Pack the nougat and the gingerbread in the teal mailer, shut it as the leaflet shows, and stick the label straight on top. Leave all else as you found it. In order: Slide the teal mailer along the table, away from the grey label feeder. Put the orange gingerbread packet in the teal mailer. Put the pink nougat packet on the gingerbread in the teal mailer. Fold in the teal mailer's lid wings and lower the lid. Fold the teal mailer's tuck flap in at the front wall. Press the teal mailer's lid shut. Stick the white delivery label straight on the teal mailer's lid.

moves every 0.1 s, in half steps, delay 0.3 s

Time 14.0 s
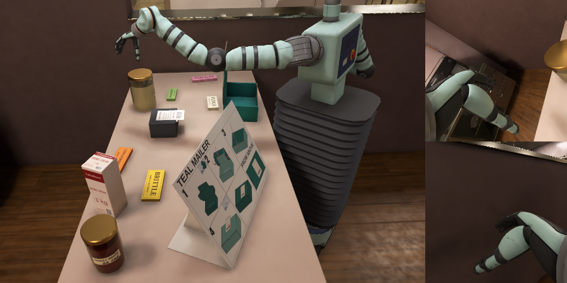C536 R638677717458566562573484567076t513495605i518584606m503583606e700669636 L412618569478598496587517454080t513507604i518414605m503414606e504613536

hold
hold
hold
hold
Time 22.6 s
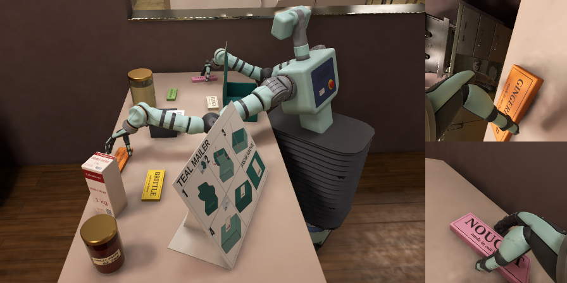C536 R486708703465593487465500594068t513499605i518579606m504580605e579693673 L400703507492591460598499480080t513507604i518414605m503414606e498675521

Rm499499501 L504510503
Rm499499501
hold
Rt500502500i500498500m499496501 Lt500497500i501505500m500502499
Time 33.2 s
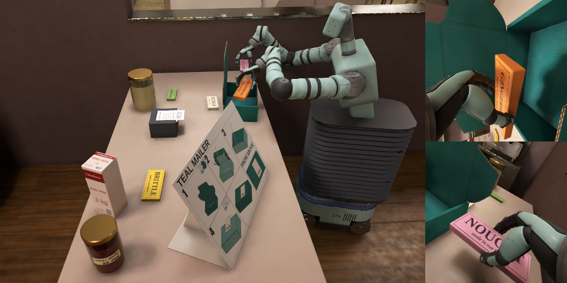C536 R544679681499594465400498497045t512510604i518568605m504568605e620687719 L538677608473579445591504460055t513495605i517426605m503429605e572649545

L497574508
L499562504500500500500
L502548502500500500500t499487500m502501500
L502532502
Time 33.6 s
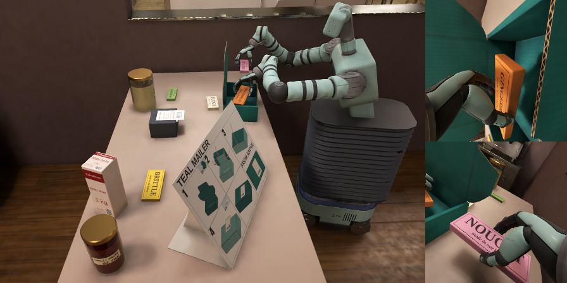C536 R544679680499594465400498497045t513510604i518568605m504568605e620687719 L537693614473579445592504460055t513495605i517426605m503429605e571657554

L502520498
L502508498
hold
hold
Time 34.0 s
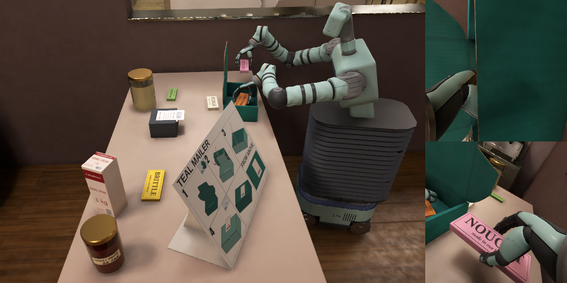C536 R544679681499594465400498497045t513510604i518568605m504568605e620687719 L536703615473579445592503460055t513495605i517426605m504429605e572665555

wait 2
R503496496 L503496496
R501494494 L503496494t501487499i498510500
hold
R502496498
hold
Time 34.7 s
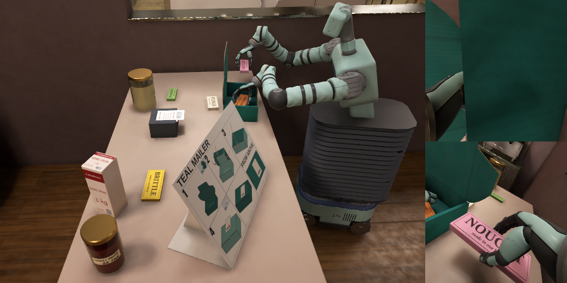C536 R544679680499594465400498497045t513510604i518568605m504568605e620687719 L536704615473579445592504460055t512495605i517426605m504429605e572666555

hold
Lt501494500i499505500m500501500
Lt499500500i501500500m500501500
Lt500501500i500499500m500499500
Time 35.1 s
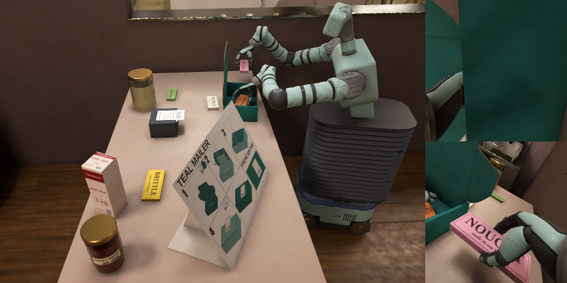C536 R544679680499594465400498497045t513510604i518568605m504568605e620687718 L536704615473579445592504460055t513495605i517425605m504428605e572666554

Lt500501500i500499500m500498500
Lt500502500i499498500m500497500
Lt500504500i500496500m500494500
Lt500506500i500494500m500492500
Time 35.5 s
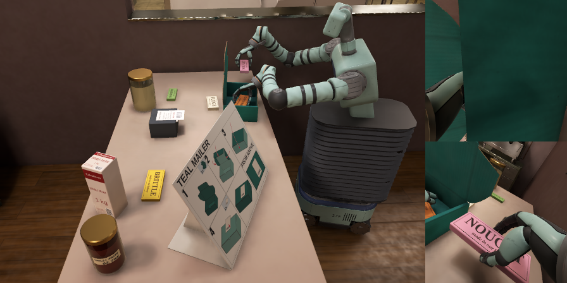C536 R544679680499594465400498497045t513510604i518568605m504568605e620687718 L536704615473579445592504460058t513496605i517423605m504428605e572666554

Li501497500
Li501499500m499496500
hold
R502494488 L504484501
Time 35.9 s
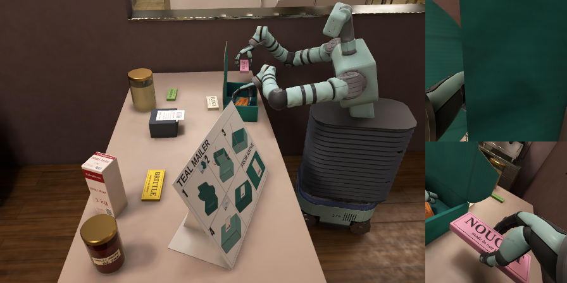C536 R544679680499594465400498497045t513510604i518568605m504568605e620687718 L536704615473579445592504460069t513501605i517418605m504421606e572666555

R499496469 L506462503
R496496445502498500500 L505438497
R494496422502496500500e466502458 L501418482
R492496408502496500500e461502448 L496410463506500503500t500495500i500505500m500504500
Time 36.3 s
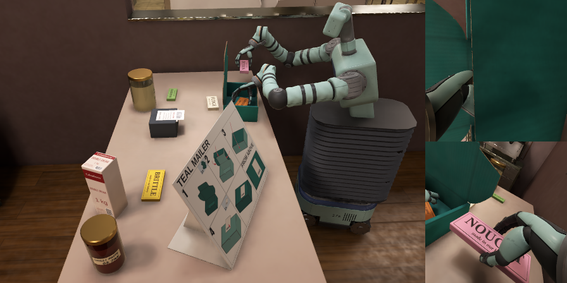C536 R544679678499594465400498497045t513510604i518568605m504568605e620686718 L537702615473579445592503460071t513503605i518419605m503418606e572665555

R489498401502496500500e462498444 L490412444515500510500
R489496399500494500500e462494442 L490424434522500515500i500505500m500505500
R491496401500494498500e465492440 L490444434528500518500t499496500i500505500m500505500
R491496401502496500500e467490436 L490456436529500521500t499496500m500505500
